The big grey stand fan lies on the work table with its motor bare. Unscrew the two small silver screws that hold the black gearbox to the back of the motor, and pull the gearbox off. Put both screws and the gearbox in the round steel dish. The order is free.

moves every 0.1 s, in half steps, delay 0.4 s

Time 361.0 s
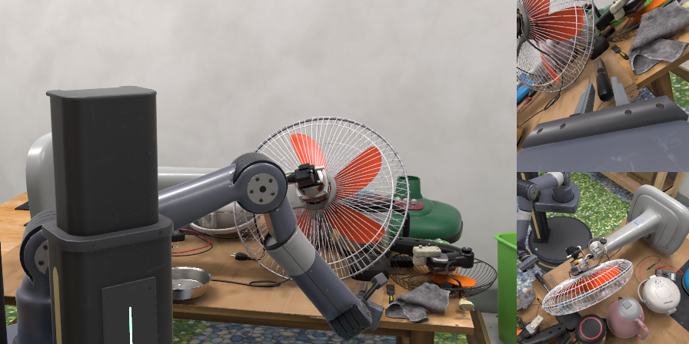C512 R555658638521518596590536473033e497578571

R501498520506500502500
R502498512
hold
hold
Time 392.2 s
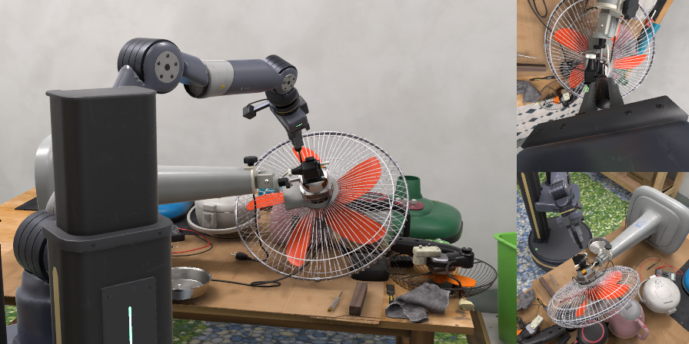C512 R519576684522574563473442577021e448524587

R498498500526590575500
R498500500525590577500
R496500500526588575500
R498500498526590575500
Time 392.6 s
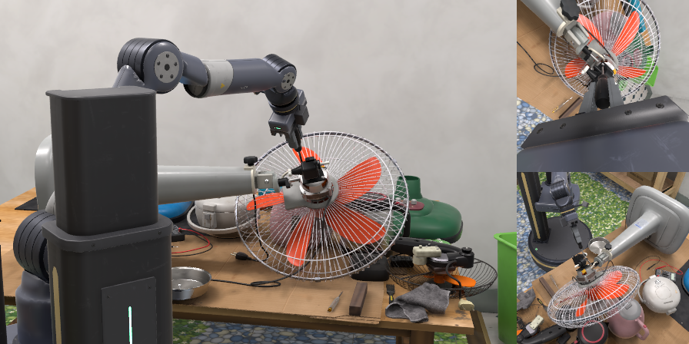C512 R519576684522575562556438555021e448524587

R498498498524590575500
R498498500522582571500
R498498500515550543500
R498498498506520514500
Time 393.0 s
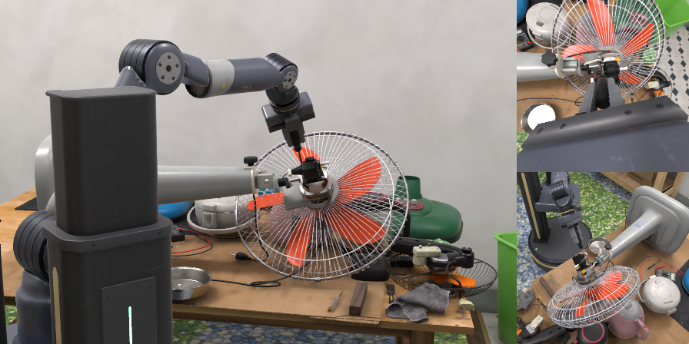C512 R519576684521576562598481491021e448525588

hold
R498498500500500500500
hold
hold
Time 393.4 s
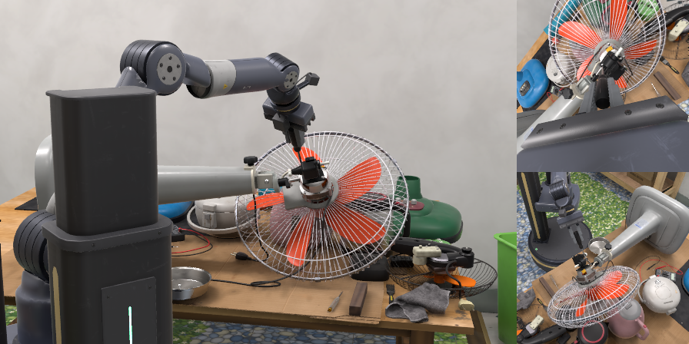C512 R519576684520576562581523447021e448525588

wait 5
R502504506
R504508512498498500500
R502512512
R500508508498494494500
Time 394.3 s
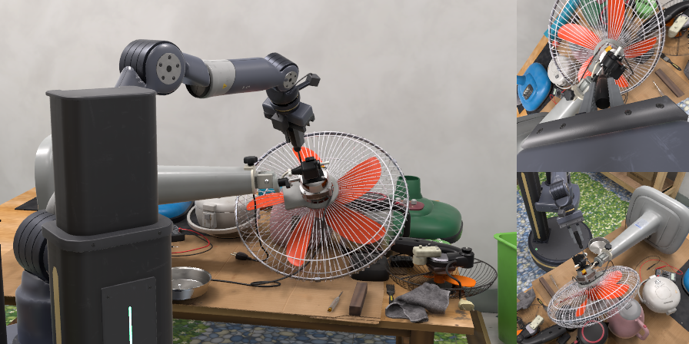C512 R519576684520576562581523446021e448525588

R500506504491462470500
R500506502482428441500
R500506502476412427500
R500504502475408423500
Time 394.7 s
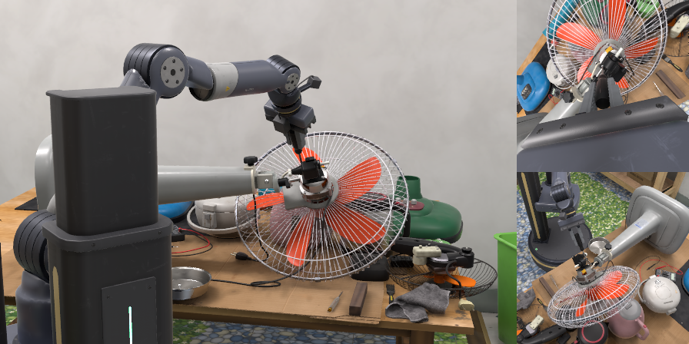C512 R519578686520576561583521448021e450527590

R500504502475410423500
R500504504475410423500
R500504504475408423500
R500504504474410425500
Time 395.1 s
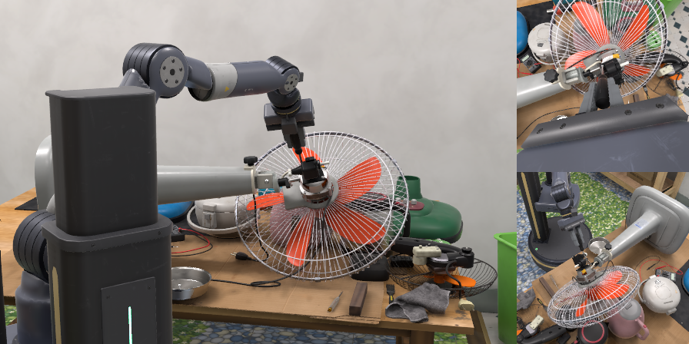C512 R520578686521576561596471503021e450527590

R500504504474408425500
R500504504474408425500
R500504504475408423500
R498504504476410425500
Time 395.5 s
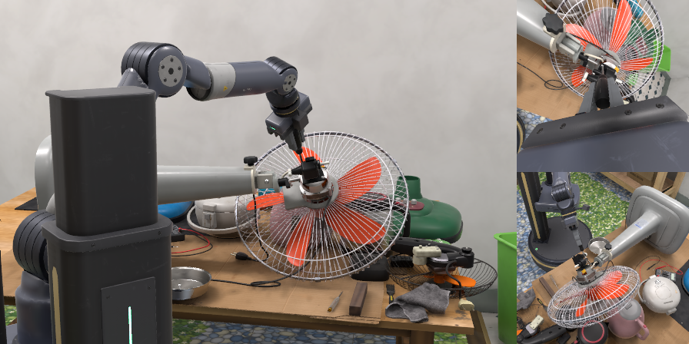C512 R520578686523575562543435563021e449526589

R498504504474410425500
R498504504475408423500
R498504504474410425500
R498504504474410425500
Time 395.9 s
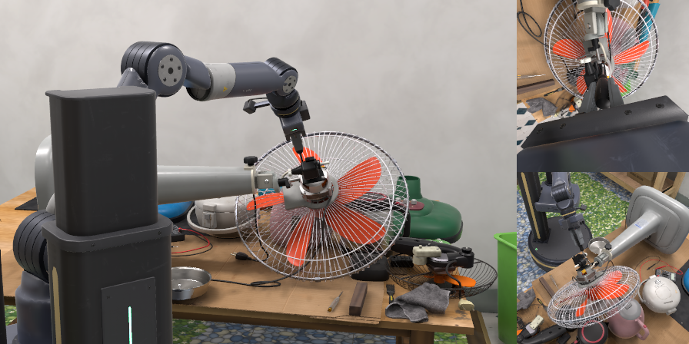C512 R520578687522574564459448575021e449526589

R498504504474408425500
R498504502476410425500
R498504502474408425500
R498504502475408423500
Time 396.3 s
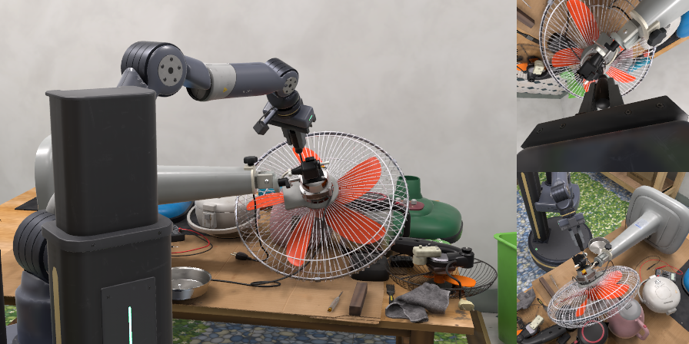C512 R520578687521574564405501530021e449526589

R498504502475408423500
R498506502476410425500
R498504502474408425500
R498506502474410425500
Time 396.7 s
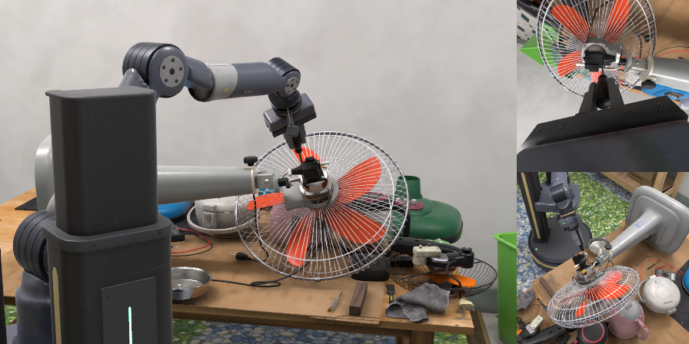C512 R519578687519574564423552463021e450526589

R498506500475410423500
R498506500476414427500
R500504502486444453500
R500504502495480484500
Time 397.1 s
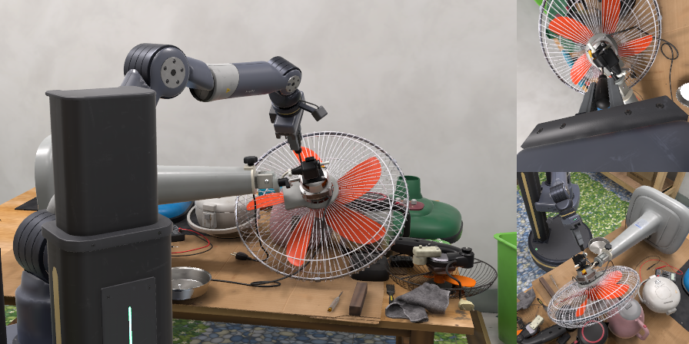C512 R519578687518575563498564424021e450527590

hold
hold
R498498500
R498494498502506506500
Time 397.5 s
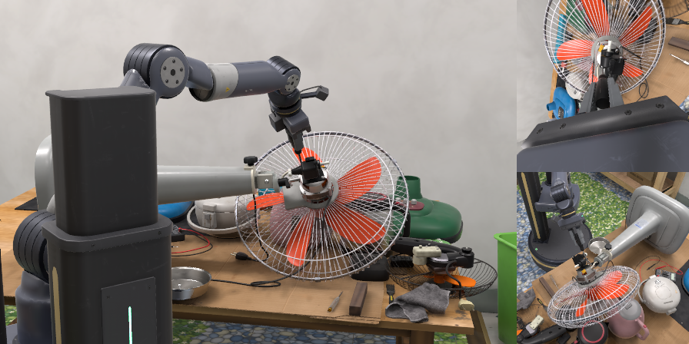C512 R519578686519576562549548427021e450527590

R498494498511536530500
R498494498520570559500
R498496498524586573500
R500498498524588573500
R500498500524588573500
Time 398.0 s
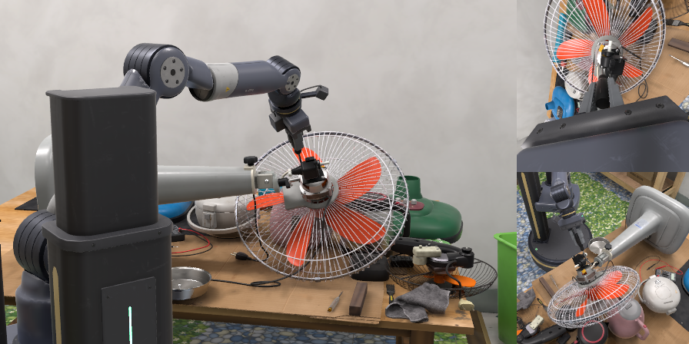C512 R519577686518576562543551425021e450527589

R500496500524590575500
R500496500524588575500
R500498498525590577500
R500498498526592575500
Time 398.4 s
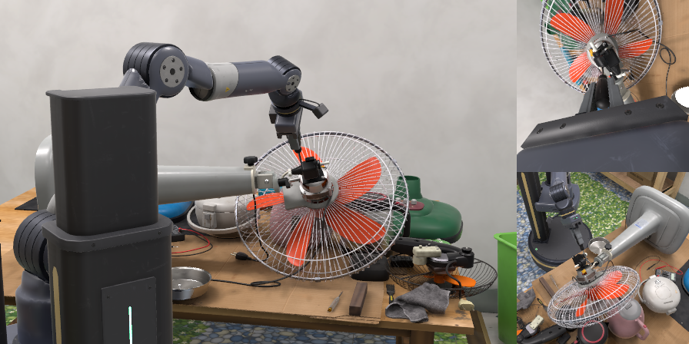C512 R519577686519575564462565434021e450526589

R498498498524590573500
R498498500524588575500
R500498498525590577500
R500498498525590577500
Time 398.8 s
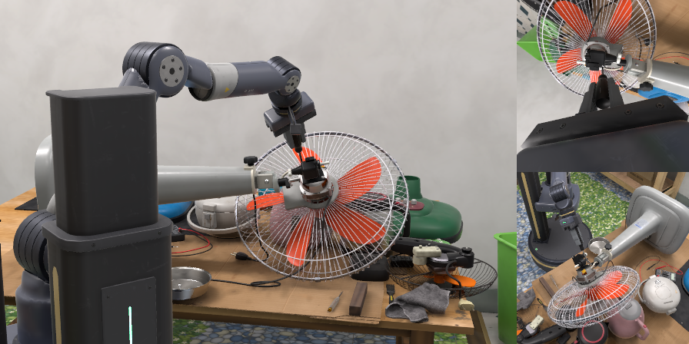C512 R520577686519574565406533491021e449526589

R498498498524590575500
R498500498524590575500
R498500498526592575500
R498500498526590573500
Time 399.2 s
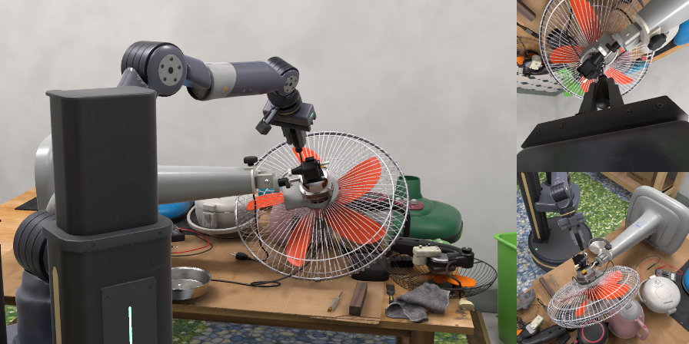C512 R520577686521574564420475555021e449526589

R498498498526590575500
R498498500525590577500
R498498500524590575500
R498500498524588573500
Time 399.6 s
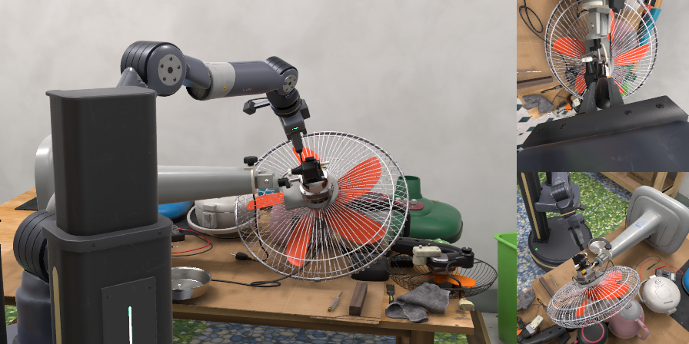C512 R520577686523575563494437577021e448525589

R496500498526590575500
R498498498526590575500
R498498500524590575500
R498498500524590575500
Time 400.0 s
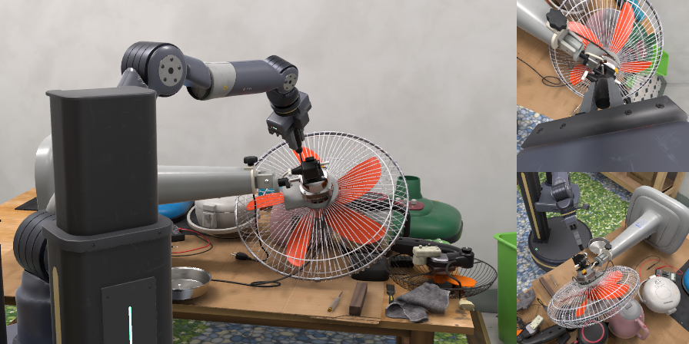C512 R520577686522576561573445542021e449526589

R496498500524586571500
R498498500515550543500
R498498498506518514500
hold
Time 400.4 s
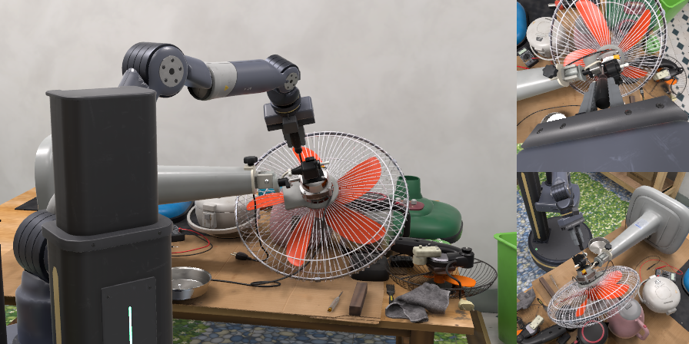C512 R519577686520577561597495474021e450526590

hold
R500504504
R500508506498494494500
R500506504489462470500
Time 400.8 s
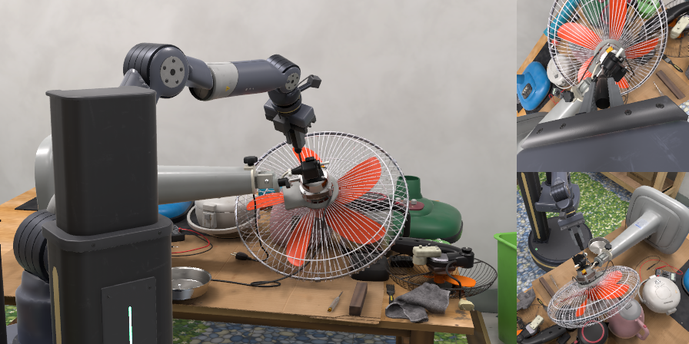C512 R519577686519576562581523446021e449526589

R500504502480428441500
R502504502476412427500
R500504502476410425500
R500504502475408423500
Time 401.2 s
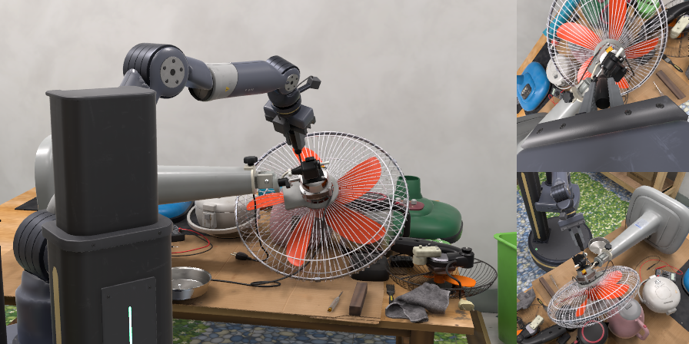C512 R519578686520576562585518450021e450527590

R500504502475408423500
R500504502474410425500
R500504504474410425500
R500504504475406423500
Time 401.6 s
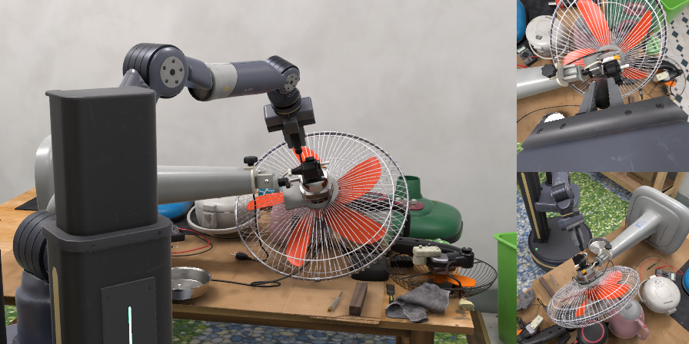C512 R520578686521576561593465512021e449526590

R500504504475408423500
R498504504475408423500
R498504504474410425500
R498504504474408425500
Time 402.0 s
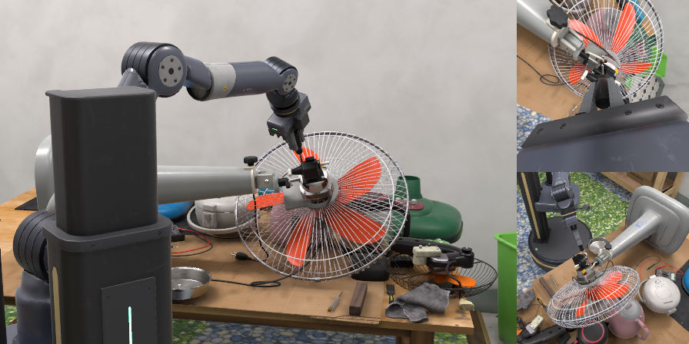C512 R520578686522575562534434567021e449526589

R498504504474408425500
R498504504475408423500
R498504504476410425500
R498504504476410425500
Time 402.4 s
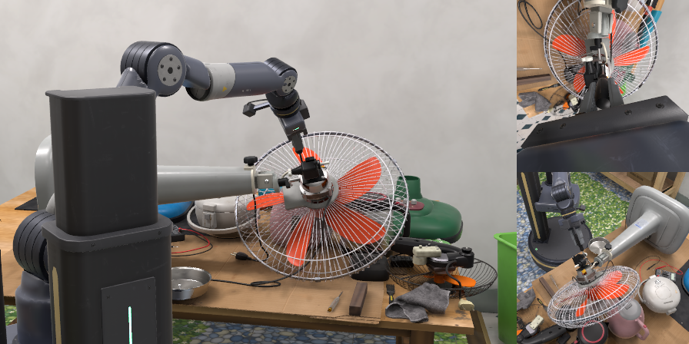C512 R520578687522574563449453572021e449526589

R498504502474408425500
R498504502474410425500
R498504502474410425500
R498504502475408423500
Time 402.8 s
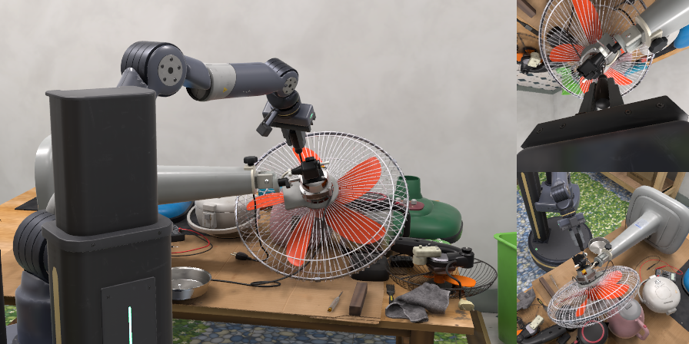C512 R519578687521573565403508523021e449526589

R498504502475408423500
R498504502475408423500
R498504502475408423500
R500504500475408423500
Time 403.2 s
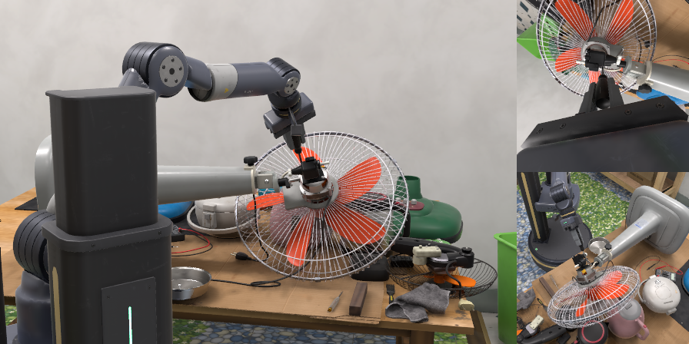C512 R519578687519574564430556456021e450526589

R500504500476414429500
R500504502485448457500
R498504502495480484500
hold
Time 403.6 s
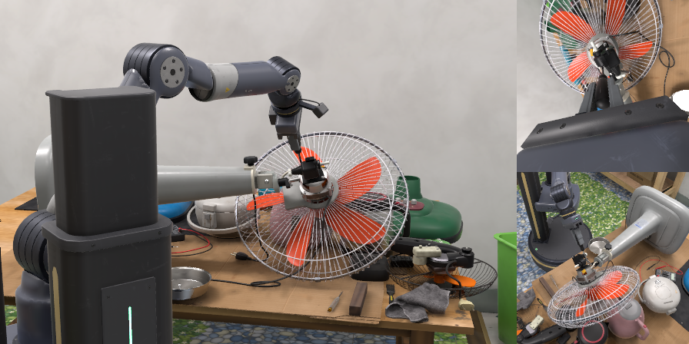C512 R519578687519576563510562422021e450527590

R498504502500498500500
hold
hold
R498498500
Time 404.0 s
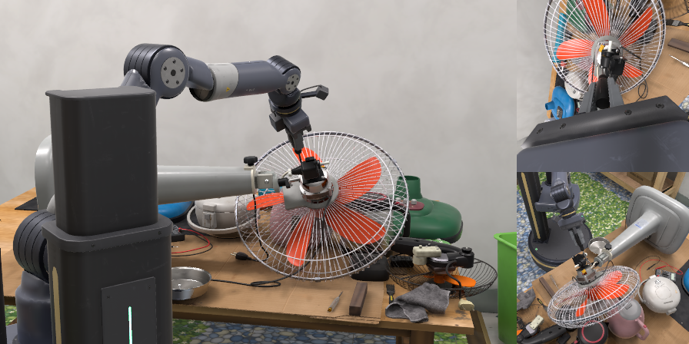C512 R519578687519576562549548427021e450527590

R498494496502506506500
R498494496511538530500
R498496498520572559500
R498496500524588573500
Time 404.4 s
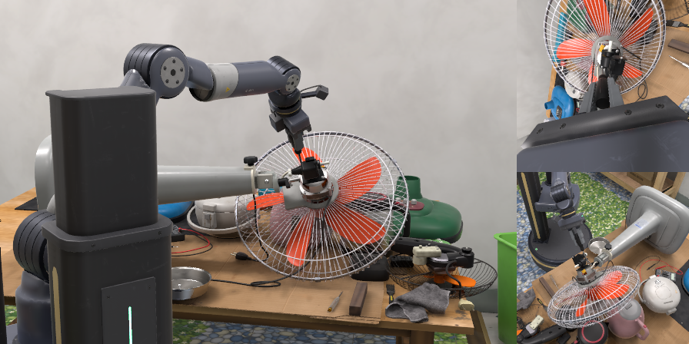C512 R519578686518576562550547427021e450527590

R500496500524588575500
R500496500524588575500
R500498500524588573500
R500498498524590573500
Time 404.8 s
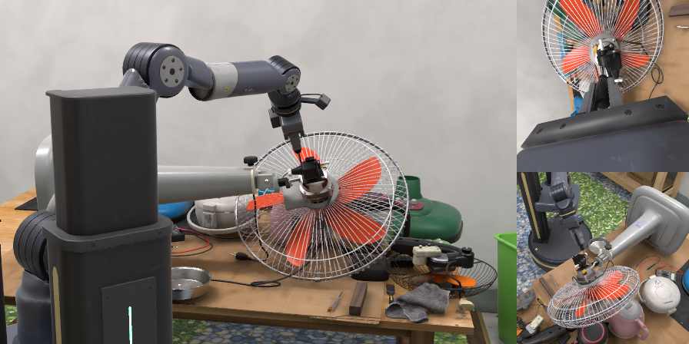C512 R519577686518575563494565424021e450526589

R500498498524590575500
R500498498526590575500
R500498498526588573500
R498498498526590575500
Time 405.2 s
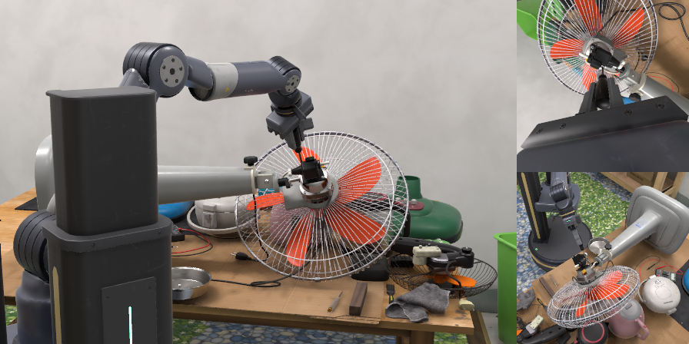C512 R519577686519574564420550466021e449526589

R498498500523590577500
R500498500524590575500
R500498498524590575500
R498498498526590575500
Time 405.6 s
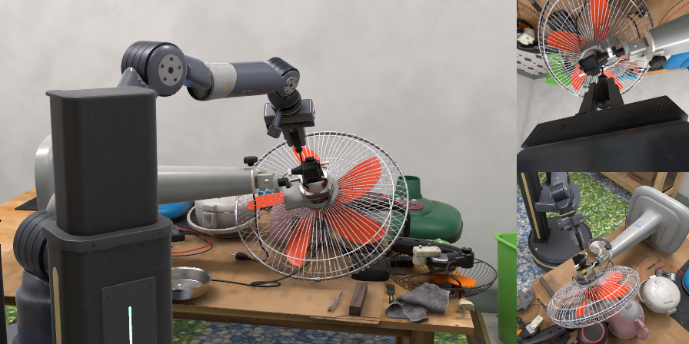C512 R520577686521574564406497533021e449525588

R498498498526590575500
R498500498526590575500
R498500498524590575500
R496500498524592575500
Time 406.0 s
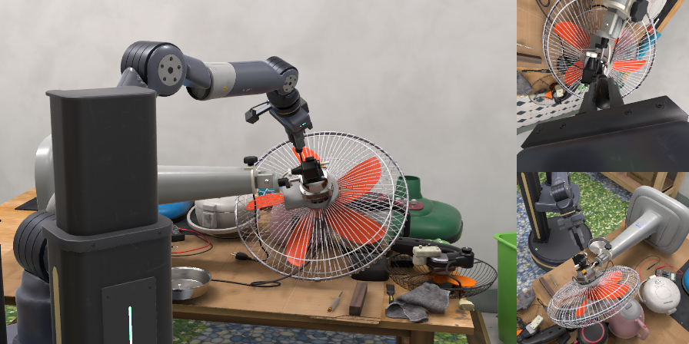C512 R520577686522574563462447576021e449526589

R496498498526590573500
R498498498526590575500
R498498500526590575500
R498500500524588575500
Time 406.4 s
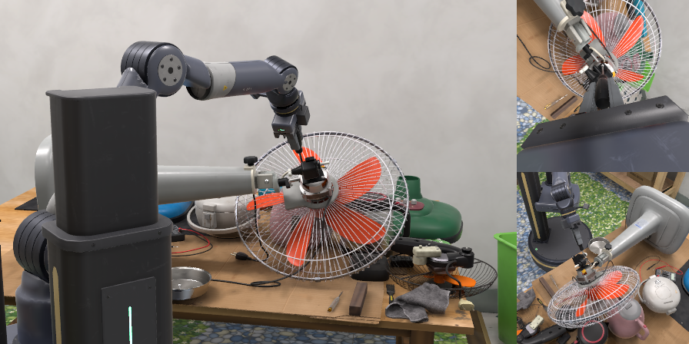C512 R520577686522576561546436562021e449526589

R496498500525592577500
R498498500524590575500
R498498500522584569500
R498500498515554545500
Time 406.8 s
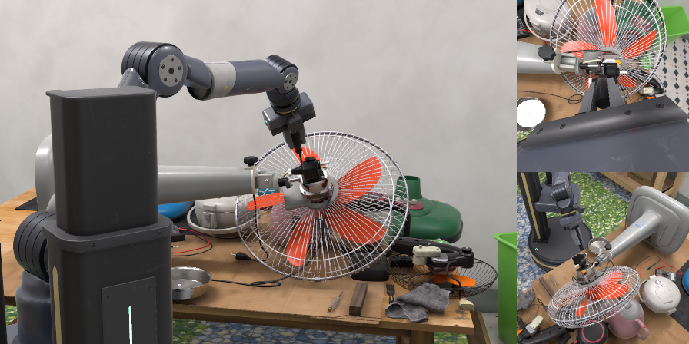C512 R519577686520577561597474501021e449526589

R498498498
R498498498502504502500
hold
hold
